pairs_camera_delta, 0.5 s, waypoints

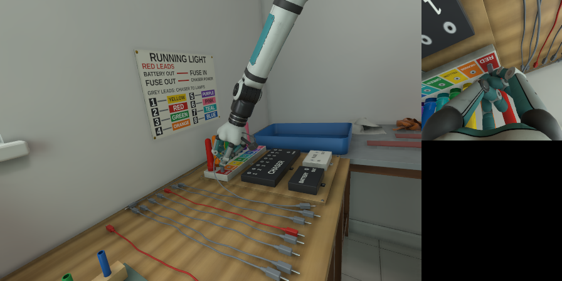R 43 76 706, -27 88 38, -90 -38 23, 18, tips 0 29 99, 11 1 145, 6 -9 116, -5 -10 116, -8 -4 144. Base. Camera 319, -13 -96 -24

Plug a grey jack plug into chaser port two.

position x=+2 y=+0 z=-1 rotation rx=-0.1 ry=+0.0 rz=-0.1 grip=+1 thumb thumb_x=+0 thumb_y=-1 thumb_z=+1 index index_x=+9 index_y=-6 index_z=+0 middle middle_x=-11 middle_y=-2 middle_z=-10 ring ring_x=+11 ring_y=-1 ring_z=-10 little little_x=-12 little_y=-2 little_z=+1 | base forward=+0 left=+0 turn_left=+0.0
